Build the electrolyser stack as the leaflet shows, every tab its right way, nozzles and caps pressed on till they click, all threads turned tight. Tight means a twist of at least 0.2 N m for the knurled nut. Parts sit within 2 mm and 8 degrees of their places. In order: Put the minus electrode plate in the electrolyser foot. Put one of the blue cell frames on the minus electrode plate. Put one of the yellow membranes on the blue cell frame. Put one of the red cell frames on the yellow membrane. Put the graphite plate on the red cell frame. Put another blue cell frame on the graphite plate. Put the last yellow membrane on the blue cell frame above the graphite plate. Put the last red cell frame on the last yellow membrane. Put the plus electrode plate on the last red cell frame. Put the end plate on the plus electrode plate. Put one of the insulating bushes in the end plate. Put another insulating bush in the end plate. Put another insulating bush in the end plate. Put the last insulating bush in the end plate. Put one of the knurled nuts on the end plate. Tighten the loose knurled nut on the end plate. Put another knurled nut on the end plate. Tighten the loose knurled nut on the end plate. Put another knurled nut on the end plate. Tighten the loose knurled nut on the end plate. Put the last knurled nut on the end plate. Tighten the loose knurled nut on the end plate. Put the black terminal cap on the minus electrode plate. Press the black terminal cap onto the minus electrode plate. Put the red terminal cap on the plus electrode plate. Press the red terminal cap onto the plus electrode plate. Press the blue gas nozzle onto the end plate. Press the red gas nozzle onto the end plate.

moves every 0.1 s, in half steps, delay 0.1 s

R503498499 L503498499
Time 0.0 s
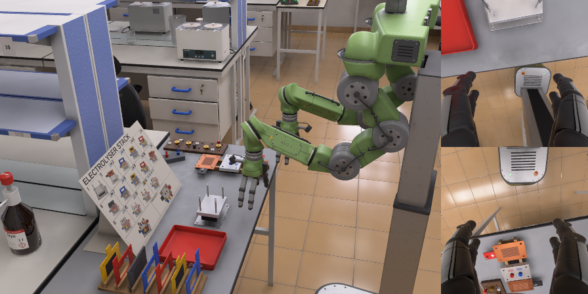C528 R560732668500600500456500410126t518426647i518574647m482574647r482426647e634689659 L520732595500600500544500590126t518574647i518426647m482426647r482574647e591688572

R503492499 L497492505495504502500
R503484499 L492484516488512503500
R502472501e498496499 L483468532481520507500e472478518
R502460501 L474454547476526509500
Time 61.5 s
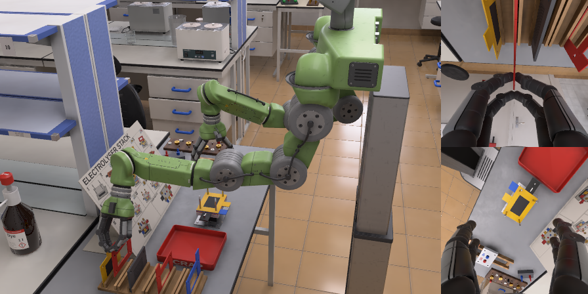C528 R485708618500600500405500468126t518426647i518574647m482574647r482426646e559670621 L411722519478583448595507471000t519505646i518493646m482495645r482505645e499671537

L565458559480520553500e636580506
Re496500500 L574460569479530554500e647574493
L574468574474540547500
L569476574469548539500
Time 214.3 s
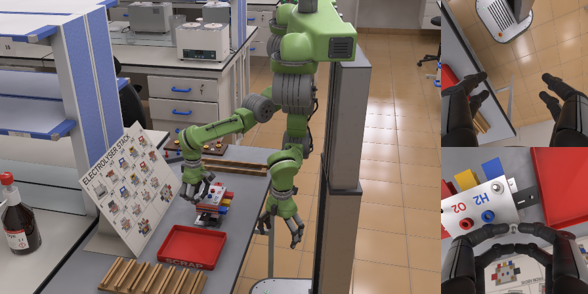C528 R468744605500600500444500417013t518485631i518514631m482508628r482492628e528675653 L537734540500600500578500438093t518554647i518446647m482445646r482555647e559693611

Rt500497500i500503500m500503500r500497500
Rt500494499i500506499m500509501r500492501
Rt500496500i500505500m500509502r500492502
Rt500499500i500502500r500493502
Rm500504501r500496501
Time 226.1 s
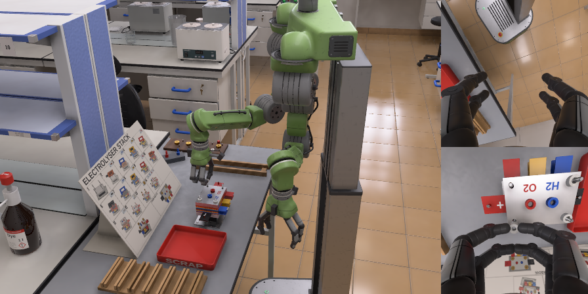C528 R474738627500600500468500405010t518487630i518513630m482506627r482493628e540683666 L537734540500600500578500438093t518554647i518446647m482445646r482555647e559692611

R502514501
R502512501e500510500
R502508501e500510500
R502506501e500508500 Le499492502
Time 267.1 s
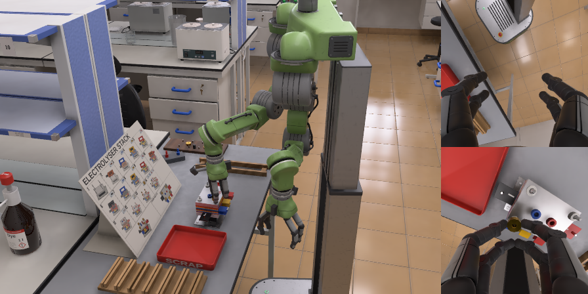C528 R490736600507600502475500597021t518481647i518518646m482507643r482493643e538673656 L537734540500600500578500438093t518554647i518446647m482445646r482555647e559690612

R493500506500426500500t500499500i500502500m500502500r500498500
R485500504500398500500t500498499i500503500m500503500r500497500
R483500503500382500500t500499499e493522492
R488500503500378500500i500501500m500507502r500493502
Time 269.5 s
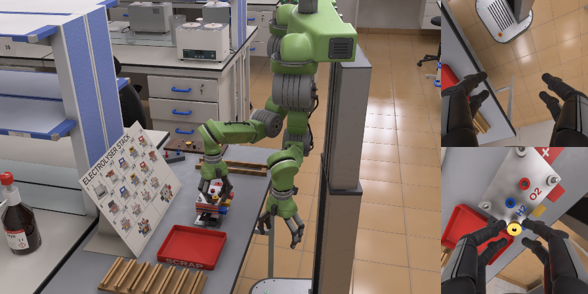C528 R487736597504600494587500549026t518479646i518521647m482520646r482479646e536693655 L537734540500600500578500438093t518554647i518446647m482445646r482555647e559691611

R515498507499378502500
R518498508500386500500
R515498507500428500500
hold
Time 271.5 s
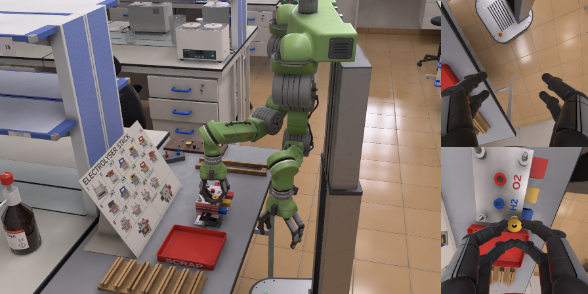C528 R485737595499600493598500478018t519484646i518517646m482505642r482495642e537689654 L537734540500600500578500438093t518554647i518446647m482445646r482555647e559691611

R489498510499612502500t499518492i500471487m500486493r500514493
R490498513501614503500i500472487m500487493
R491498514500614500500t500517493i500473488m500487494r500513494
R494500517500614500500m500488494r500512494
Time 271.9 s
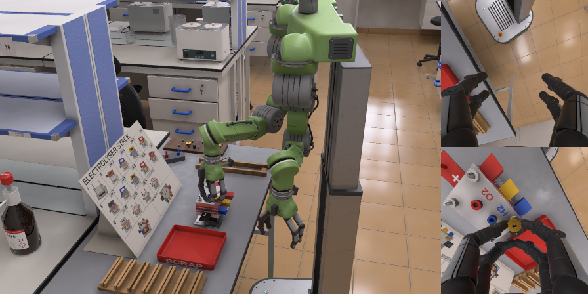C528 R482737597494600497549500413018t518483646i518518647m482505642r482494643e537687655 L538734540500600500578500438093t518554647i518446647m482445646r482555647e559691611

R499500517500614500500i500474489
R501500518500614500500
R505500518500614500500t500516493i500475489m500489494r500511494
R508500517502614501500i500476490m500489495r500511495e500486500
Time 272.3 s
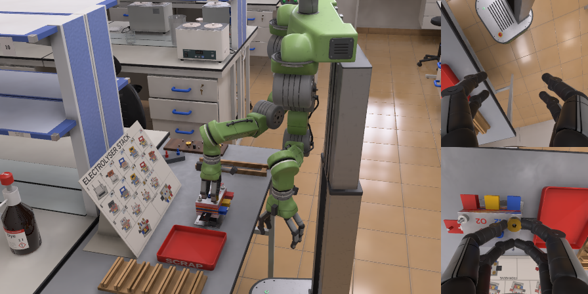C528 R482737601494600502459500409018t518483646i518517647m482505642r482494643e538682655 L538734540500600500578500438093t518554647i518446647m482445646r482555647e559691611

R511500514502614501500m500490495r500510495
R512500512500614500500
R515500509500614500500
R516500508500614500500
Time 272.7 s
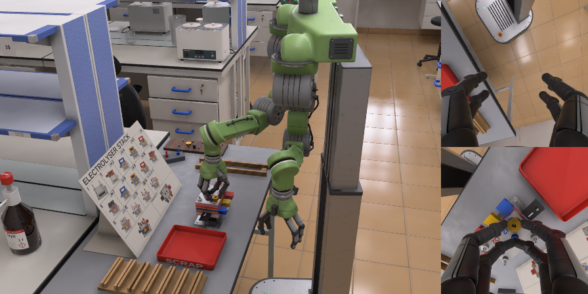C528 R484737603497600506408500460018t518482647i518517647m482505643r482494643e538679655 L538734540500600500578500438093t518554647i518446647m482445646r482555647e559691611

R516500503500614500500e500484500
R518500499500614500500e498494499
R515500496500614500500e498500499
R514500493498614499500e500498500
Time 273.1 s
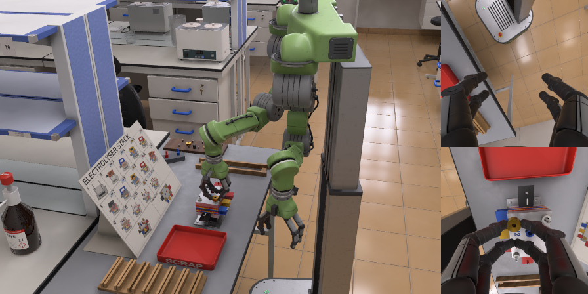C528 R487737603502600507409499542018t518482647i518517647m482505643r482494643e538676655 L537734540500600500578500438093t518554647i518446647m482445646r482555647e559691611

R513500491498614499500e500494500
R510500489501606498500e500494500
R505500494500568500500
R505500498500526500500
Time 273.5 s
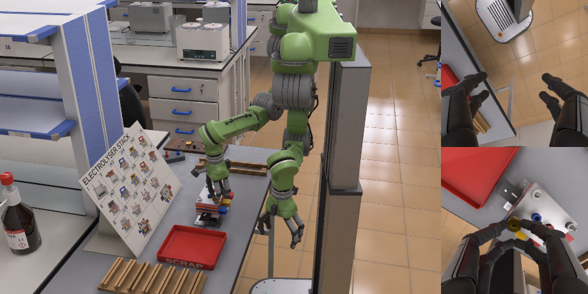C528 R490737600507600502468500595018t518482646i518517647m482505643r482494643e538675655 L537734540500600500578500438093t518554647i518446647m482445646r482555647e559690611

R504500502
hold
R504500502500498500500t500512495i500482493m500492496r500508496
R503500503500494500500t500504499i500494498m500497499r500503499
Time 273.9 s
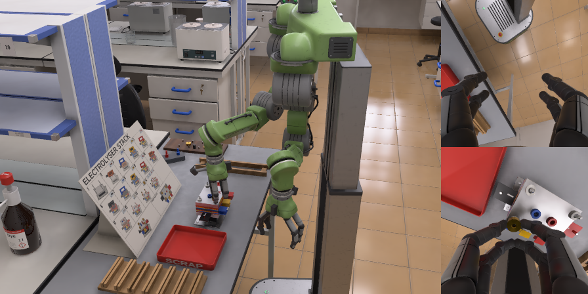C528 R490737600507600502479500598018t518482646i518517647m482505643r482494643e538675655 L537734540500600500578500438093t518554647i518446647m482445646r482555647e559690611

R503500503500486500500t500499500i500501500m500501500r500499500
R502500505500474500500t500499500m500501500r500499500
R499500506500460500500t500499500i500502500m500502500r500498500
R491500505500428500500t500498500i500502500m500502500r500498500
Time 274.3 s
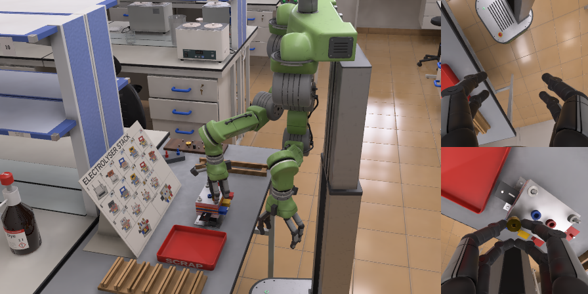C528 R490737600507600502469500595022t518480647i518519647m482507643r482493643e538675656 L537734540500600500578500438093t518554647i518446647m482445646r482555647e559690611

R486500502500396500500t500498500i500503500m500503500r500497500
R486500502500382500500r500498500
R488498503500380500500t500500499i500501500m500508502r500493502e498524495
R489498504500380500500t500501500m500509503r500491503
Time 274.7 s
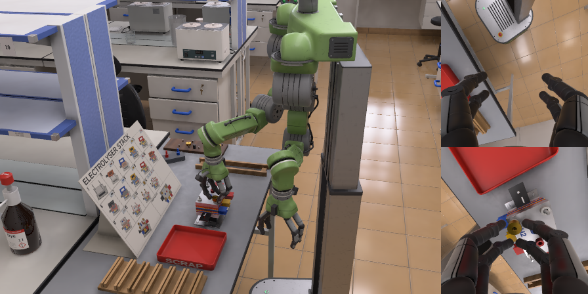C528 R487737601504600506417500555027t518478647i518521647m482509643r482490643e537677654 L537734540500600500578500438093t518554647i518446647m482445646r482555647e559690611

R492498503500378500500m500509503r500491503
R494498499500378500500m500506502
R495500497500380500500r500497501
R494500495500380500500
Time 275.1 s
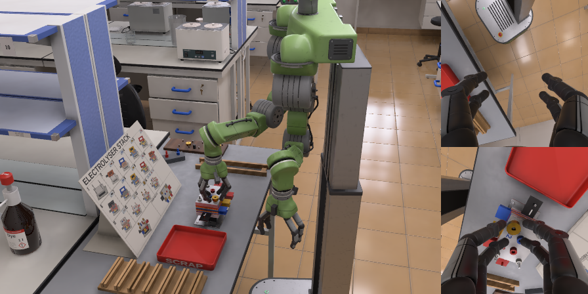C528 R485737601497600507409500459026t518479647i518521647m482519646r482481646e537684654 L537734540500600500578500438093t518554647i518446647m482445646r482555647e559691611

R494500495500378500500m500501500r500499500
R496500494500378500500m500501500r500499500
R499498493500380500500
R502498492500380500500
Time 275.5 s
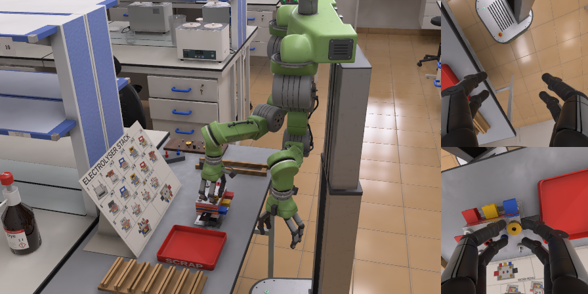C528 R483737600493600503464500407026t518479647i518521647m482520646r482480647e538687655 L537734540500600500578500438093t518554647i518446647m482445646r482555647e559691611

R502500492500378500500
R503500493500378500500
R505498494500378500500
R509498495500378500500
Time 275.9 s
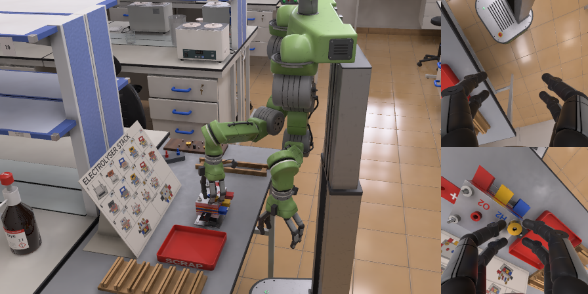C528 R483737598494600497550500413026t518479647i518521647m482521646r482479647e538691655 L537734540500600500578500438093t518554647i518446647m482445646r482555647e559691611

R511500496500380500500
R510500498500380500500
R511500501500378500500
R510500502500378500500
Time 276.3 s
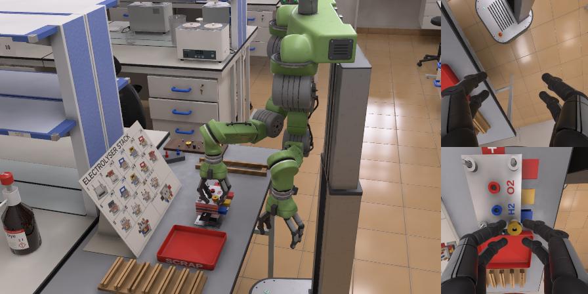C528 R485737597499600493599500484026t518479647i518521647m482521646r482479647e537693655 L537734540500600500578500438093t518554647i518446647m482445646r482555647e559691611

R510498502500380500500
R511498505500380500500
R510498507500380500500
R514498509500378500500
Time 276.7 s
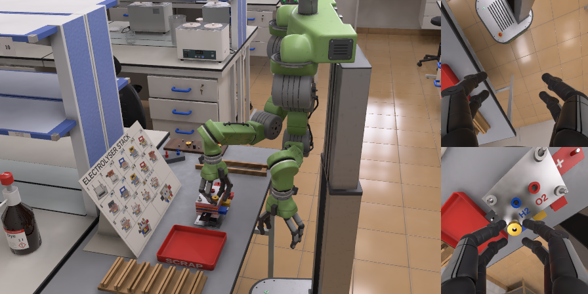C528 R488737597505600496566500575026t518479647i518521647m482521646r482479647e536694654 L537734540500600500578500438093t518554647i518446647m482445646r482555647e559691611

R518498508500386500500
R515500507500428500500
Re498510495
hold
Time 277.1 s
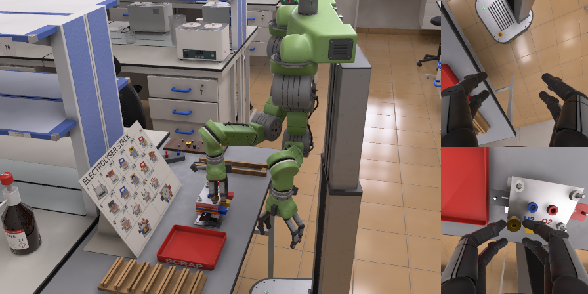C528 R490737599507600499508500600026t518479647i518521647m482521646r482479647e536695653 L537734540500600500578500438093t518554647i518446647m482445646r482555647e559691611

hold
R500498500500504500500t500504500i500496500m500498500r500503500
R500498500500508500500t500506500i500494500m500495500r500505500
R501498498500516500500t500506500r500505500
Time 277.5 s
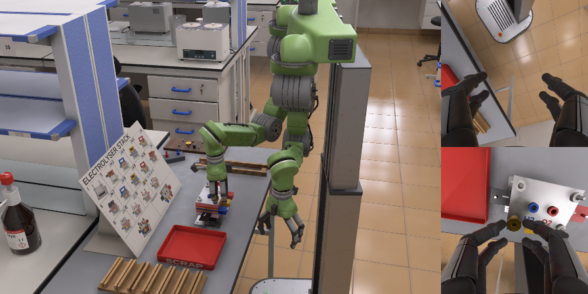C528 R490737598507600500509500600024t518480647i518520647m482520646r482480647e536696653 L537734540500600500578500438093t518554647i518446647m482445646r482555647e559691611

R499498497500528500500t500500499i500499499m500495500r500505500
R499498493500562500500t500506497i500492497m500495498r500505498
R496500489500596500500t500515494i500479491m500484493r500516493
R492500488500610500500t500522491i500470486m500476488r500524487
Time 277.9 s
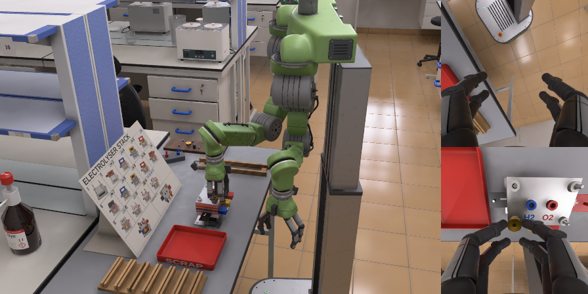C528 R490736597507600498533500595021t518482647i518519647m482515646r482486646e536695653 L537734540500600500578500438093t518554647i518446647m482445646r482555647e559691611

R490500489500614500500t501522490i500469485m500478488r500523488
R488498492499614502500t501521491m500485492r500516492
R487498494499614502500t501519492i500472487m500487493r500514493
R486498498500614500500t500518492i500473488m500488494r500512494
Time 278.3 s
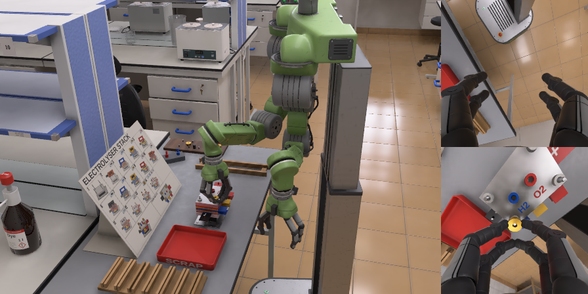C528 R487737595502600494595500530018t519484646i518518646m482506642r482495642e536692654 L537734540500600500578500438093t518554647i518446647m482445646r482555647e559691611

R484498501500614500500t500517493i500474489m500489495r500511495
R485498504500612500500t500516493i500475489m500490495r500510495
R486498507499612502500t500516494i500476490m500491496
R489500510499614502500t500515494r500509496
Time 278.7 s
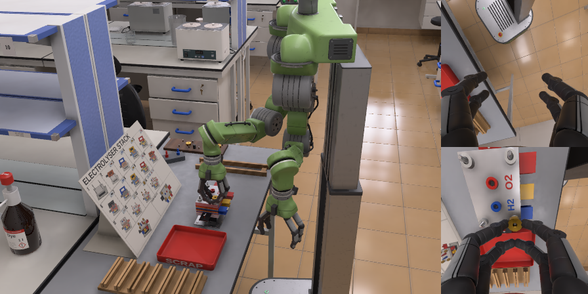C528 R483737595497600494586500450018t519484646i518518647m482506642r482495642e537689654 L537734540500600500578500438093t518554647i518446647m482445646r482555647e559691611

R490500513500614500500i500477490m500492496
R493500515500614500500i500478491r500508496
R495500515500614500500t500514494m500493496
R499500517500614500500i501479492m500493497r500507497
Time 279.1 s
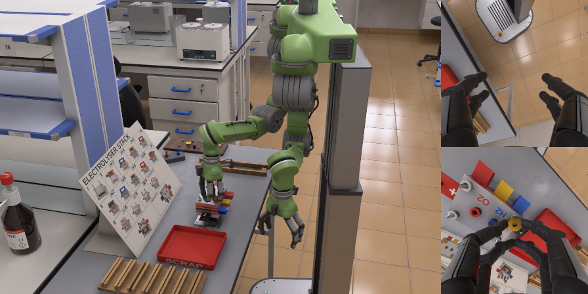C528 R481737598494600498530500405018t519484647i518518647m482506642r482495643e537687655 L538734540500600500578500438093t518554647i518446647m482445646r482555647e559691611

R501500516500614500500i501479492
R506500516502614501500
R509500515502614501500
R510500511500614500500
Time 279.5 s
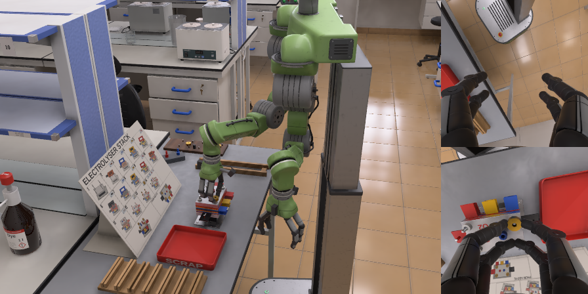C528 R482737601494600503449500414018t519483647i518518647m482506643r482494643e537682655 L538734540500600500578500438093t518554647i518446647m482445646r482555647e559691611

R513500510500614500500
R515500507500614500500
R515500505500614500500t499516494i501480492r500508496
R517500501500614500500i501480492
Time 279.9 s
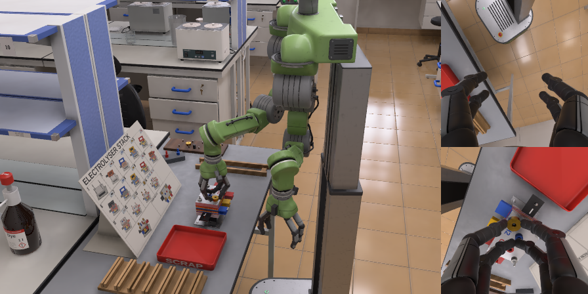C528 R485737603498600507402500480018t519482647i518517647m482506643r482494643e538677655 L538734540500600500578500438093t518554647i518446647m482445646r482555647e559691611

R516500499500614500500i501480492
R516500494500614500500i501480491
R514500493500614500500i501480492
R511500490500614500500i501480492
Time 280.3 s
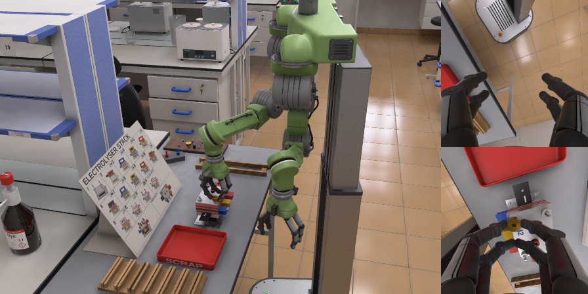C528 R488737602504600506420500559018t518483647i518517647m482506643r482495643e538672655 L537734540500600500578500438093t518554647i518446647m482445646r482555647e559691611

R508500488500606500500
R505500494500568500500
hold
R502500501t501513495i501483493m500496498r500504498
